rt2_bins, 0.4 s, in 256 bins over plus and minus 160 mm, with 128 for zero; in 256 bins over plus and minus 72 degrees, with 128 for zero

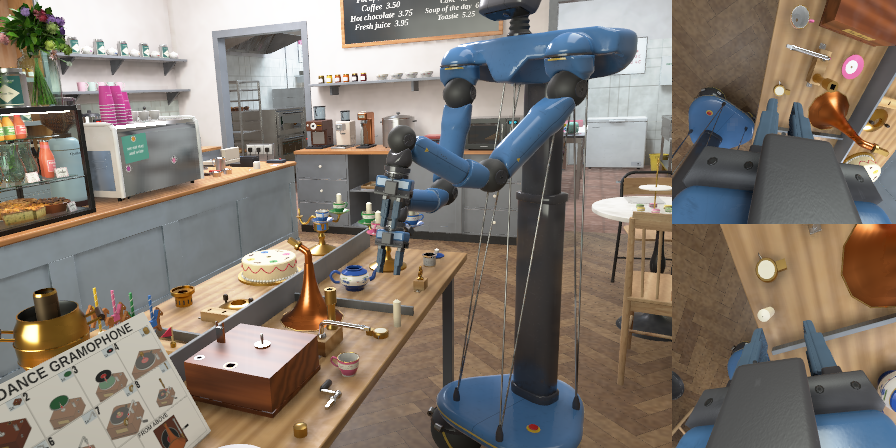R 573 -46 170, 29 12 -95, 41 -91 1, 48. L 695 109 366, 20 -3 -98, 57 -81 15, 18. Base. Camera 1620 1229 709, -54 -81 -23, -82 57 -5

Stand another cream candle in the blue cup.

0 134 160 103 129 127 133 126 128 128 128 128 128 128 207 128 128 128
